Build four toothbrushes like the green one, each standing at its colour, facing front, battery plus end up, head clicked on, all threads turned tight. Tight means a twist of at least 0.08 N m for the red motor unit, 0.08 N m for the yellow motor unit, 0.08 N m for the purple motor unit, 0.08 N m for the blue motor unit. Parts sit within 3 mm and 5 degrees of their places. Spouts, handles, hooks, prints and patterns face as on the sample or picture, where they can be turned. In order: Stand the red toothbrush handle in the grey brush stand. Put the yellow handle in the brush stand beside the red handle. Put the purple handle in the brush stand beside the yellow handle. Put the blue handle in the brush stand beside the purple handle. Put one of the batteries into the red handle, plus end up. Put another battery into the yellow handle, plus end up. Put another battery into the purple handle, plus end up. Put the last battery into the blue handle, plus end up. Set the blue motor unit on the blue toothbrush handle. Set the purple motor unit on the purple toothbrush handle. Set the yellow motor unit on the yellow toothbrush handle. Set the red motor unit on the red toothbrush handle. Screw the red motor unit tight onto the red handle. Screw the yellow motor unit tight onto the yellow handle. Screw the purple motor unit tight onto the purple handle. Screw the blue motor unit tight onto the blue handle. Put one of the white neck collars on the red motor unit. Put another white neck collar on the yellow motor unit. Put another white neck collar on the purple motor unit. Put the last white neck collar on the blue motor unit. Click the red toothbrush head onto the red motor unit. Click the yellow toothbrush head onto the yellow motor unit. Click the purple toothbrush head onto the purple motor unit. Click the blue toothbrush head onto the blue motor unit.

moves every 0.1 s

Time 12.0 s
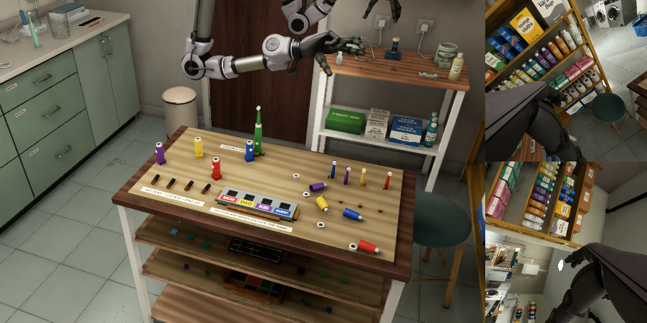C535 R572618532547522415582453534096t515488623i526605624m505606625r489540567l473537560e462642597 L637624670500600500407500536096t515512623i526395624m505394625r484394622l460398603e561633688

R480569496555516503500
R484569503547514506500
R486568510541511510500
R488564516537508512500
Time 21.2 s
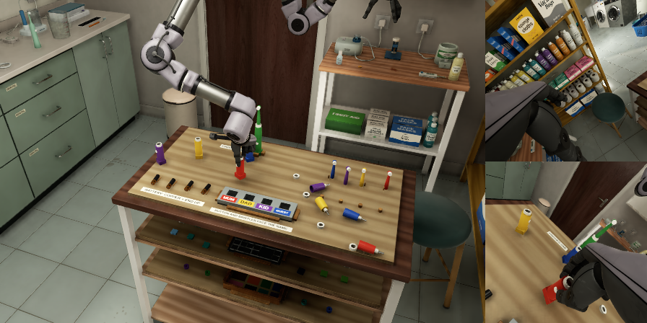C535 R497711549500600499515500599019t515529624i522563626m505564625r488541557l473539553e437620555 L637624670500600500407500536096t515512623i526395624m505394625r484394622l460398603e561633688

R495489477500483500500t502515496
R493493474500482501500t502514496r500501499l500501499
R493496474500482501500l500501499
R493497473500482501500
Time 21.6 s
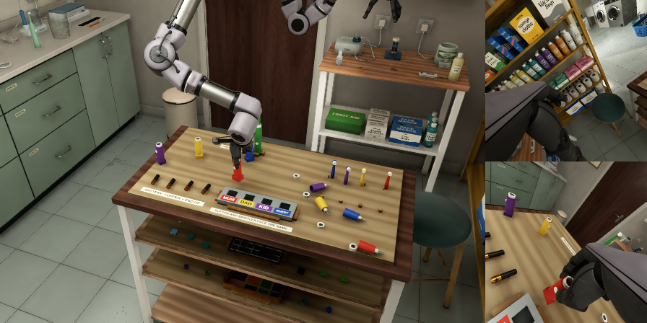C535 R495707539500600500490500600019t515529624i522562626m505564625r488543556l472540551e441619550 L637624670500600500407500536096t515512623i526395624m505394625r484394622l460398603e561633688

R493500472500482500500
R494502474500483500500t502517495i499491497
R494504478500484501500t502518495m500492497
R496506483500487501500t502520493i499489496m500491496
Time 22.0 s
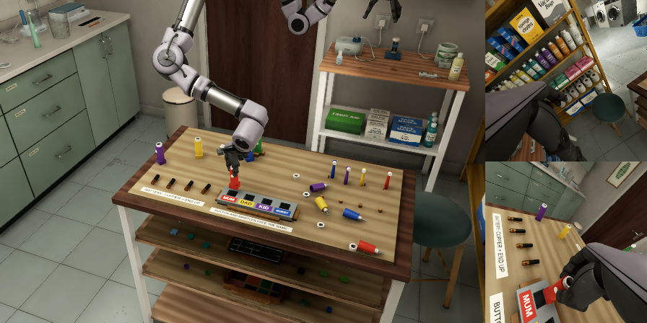C535 R492708528500600500466500594019t515529624i522562626m505564625r488543556l472540550e448622548 L637624670500600500407500536096t515512623i526395624m505394625r484394622l460398603e561633688

R497506489499491500500t503521493
R499504496499496500500t503521493
R499502499t502518495i499491497m500492497
Rt502514496i499493498m500494498
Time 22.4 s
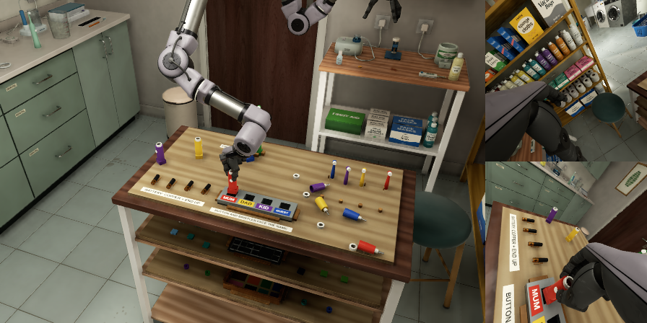C535 R491709526500600500459500591019t514529624i522562625m505564625r488543556l472540550e451624549 L637624670500600500407500536096t515512623i526395624m505394625r484394622l460398603e561633688

hold
hold
hold
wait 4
R500501500500502500500
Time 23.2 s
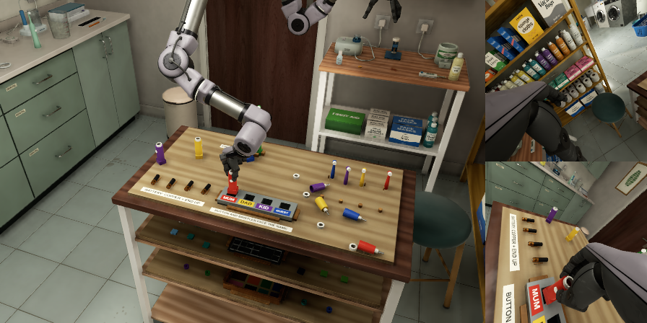C535 R491709525500600500459500591019t515529624i522563626m505564625r488543556l472540550e451624549 L637624670500600500407500536096t515512623i526395624m505394625r484394622l460398603e561633688

R499503501501505501500
R499505501502508502500
R500506501502507501500
R500506500
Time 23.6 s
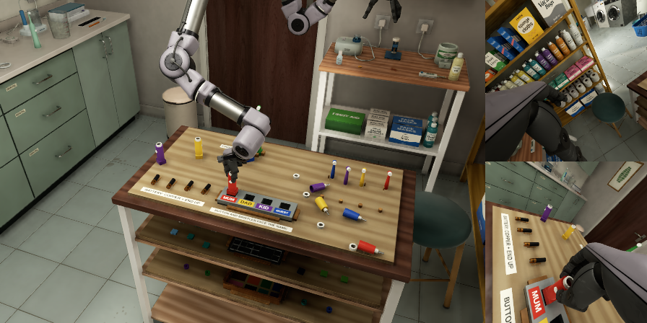C535 R491711526498600502467498594019t515529624i522563626m505564625r488543556l472540550e452625549 L637624670500600500407500536096t515512623i526395624m505394625r484394622l460398603e561633688

R499506500
R500506500
R500506500
R500506500
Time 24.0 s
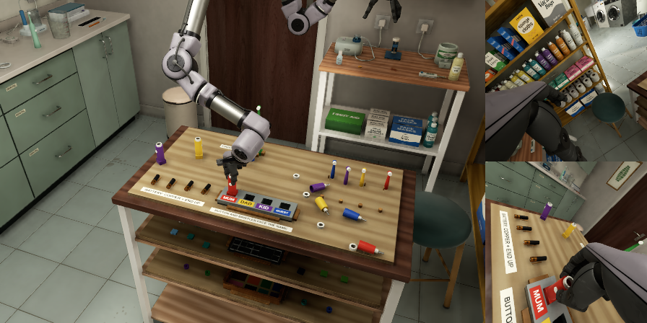C535 R491714526499600502468498595019t515529624i522563626m505564625r488543556l472540550e454626550 L637624670500600500407500536096t515512623i526395624m505394625r484394622l460398603e561633688

R500506500
R500506500
hold
R500500500t502516495i499491497m500492497
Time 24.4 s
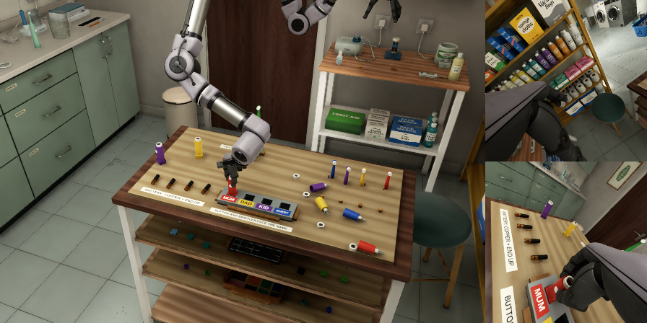C535 R491715526499600502467497595019t515529624i522563626m505564625r488543556l472540550e455627551 L637624670500600500407500536096t515512623i526395624m505394625r484394622l460398603e561633688

Rt502517495i499490497
R500500500
hold
Rm500491496
hold
Rt502512497i500493498m500494498
Rt500504499i500498499m500498499
R499499500t500499500i500501500m500501500
hold
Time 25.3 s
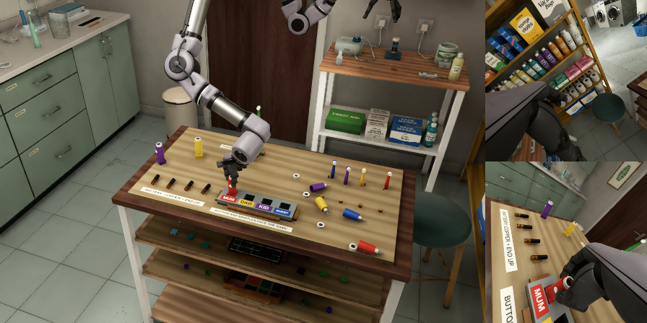C535 R491715526499600502467498595021t515528624i522563626m505565625r488543556l472540550e455627551 L637624670500600500407500536096t515512623i526395624m505394625r484394622l460398603e561633688

Ri500501500m500501500
Rt500499500i500501500m500501500
Rt500497500i500503500m500504500
Rt500493500i501508500m500507500r500499503l500499503
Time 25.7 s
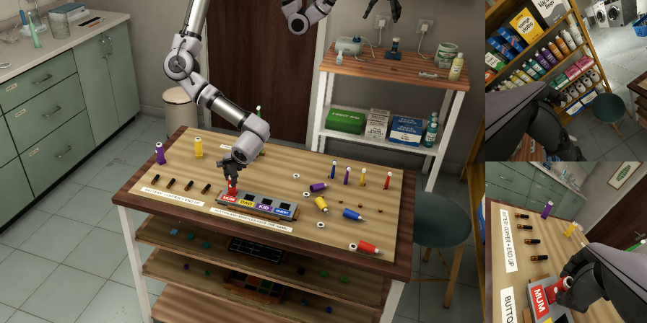C535 R491715526499600502467498595025t514526624i522565626m505567625r488543556l472540550e455627551 L637624670500600500407500536096t515512623i526395624m505394625r484394622l460398603e561633688

Rt500491500i501511500m500509500r500499505l501498505
Rr500499505l501498507
Rt501497500r500499506
Rr500499505l500500503
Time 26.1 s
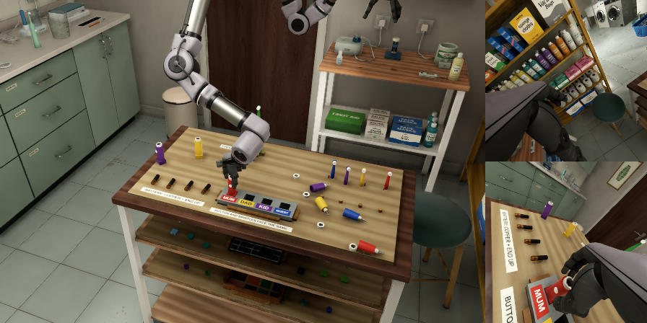C535 R491715526499600502467498595043t515518624i523576626m505576625r489541562l473538557e455627551 L637624670500600500407500536096t515512623i526395624m505394625r484394622l460398603e561633688

R500495500r500499504l500500502
R500489500
R500483500
R500479500
